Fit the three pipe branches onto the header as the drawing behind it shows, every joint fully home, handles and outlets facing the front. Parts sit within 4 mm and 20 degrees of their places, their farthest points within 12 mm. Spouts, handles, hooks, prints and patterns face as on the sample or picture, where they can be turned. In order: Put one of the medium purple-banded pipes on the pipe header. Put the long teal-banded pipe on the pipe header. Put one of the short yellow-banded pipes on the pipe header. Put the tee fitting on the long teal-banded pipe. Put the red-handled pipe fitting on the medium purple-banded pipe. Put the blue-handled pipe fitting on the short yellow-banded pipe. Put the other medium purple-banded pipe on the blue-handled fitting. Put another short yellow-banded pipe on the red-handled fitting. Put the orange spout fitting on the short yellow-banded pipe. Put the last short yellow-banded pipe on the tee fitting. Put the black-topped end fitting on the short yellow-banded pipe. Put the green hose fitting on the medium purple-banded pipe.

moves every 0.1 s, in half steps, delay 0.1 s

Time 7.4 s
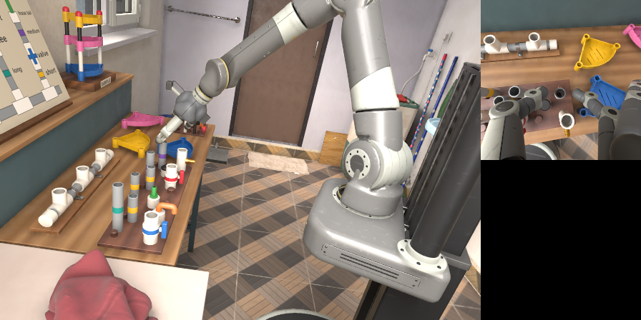C525 R456600508444582514520496598045t500464676i530623659m500533678r470623659e564481468

hold
hold
hold
R500510500t500504500m500496500
R500518500
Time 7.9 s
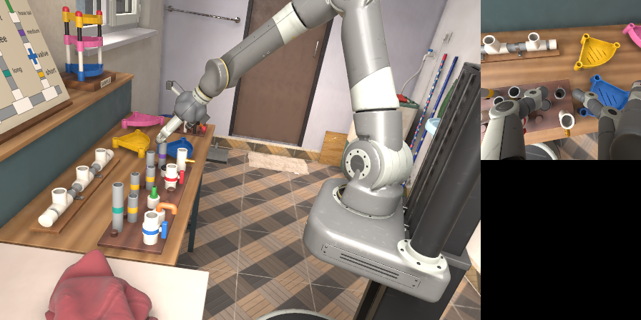C525 R456600508445582515520496598045t500464676i530624657m500533678r470624657e564481467

R498524501t500504500m500496500
R501524502t500504500m500496500
R501520502t500504500m500496500
R500514500t500504500m500496500
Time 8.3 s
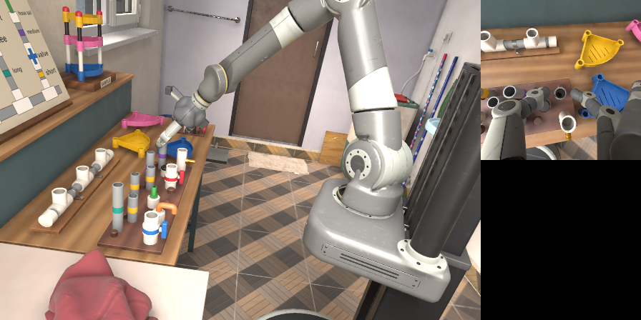C525 R456605508445582514520496598036t500469676i530624657m500528678r470624657e562483470

R500506500t500504500m500496500
R502504499t500504500m500496500
Rt500504500m500496500
R500500500t500504500m500496500
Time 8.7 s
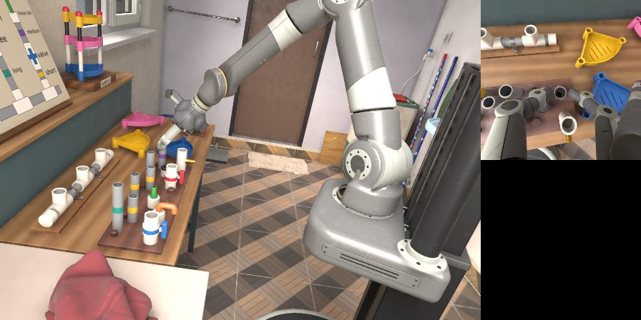C525 R456607508445582515520496598027t500473675i530624657m500523678r470624657e561484471

Rt500504500m500496500
Rt500499500m500500501
Rt500509497i500498501m500485494r500498501
R500496500t500519492i500495504m500470485r500495504
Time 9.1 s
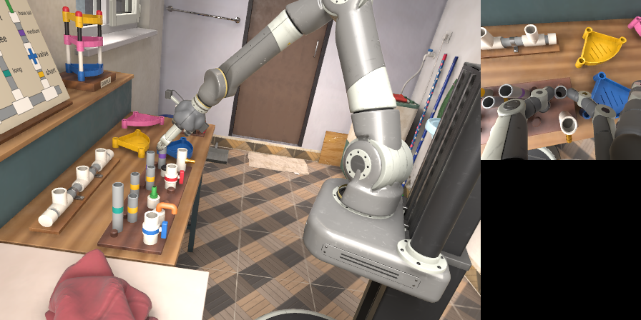C525 R456607508445582515520496598022t500476676i530624657m500521678r470624657e561484471

R500484500t500527488i500493506m500461478r500493506
R500466500i500492506m500463480r500492506
R500440500t500527488i500492506r500492506
R499420498t500526488i500492506m500463480r500492506
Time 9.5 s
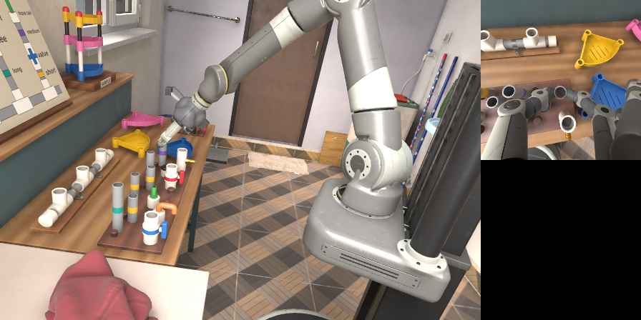C525 R456603509444582515520496598017t500477675i530617663m500518676r470617663e563482469

R497404493500498500500i500492505r500492505
R493402484500496500500i500492505r500492505
R480424456i500492505r500492505
R464450426500498500500i500492505r500492505
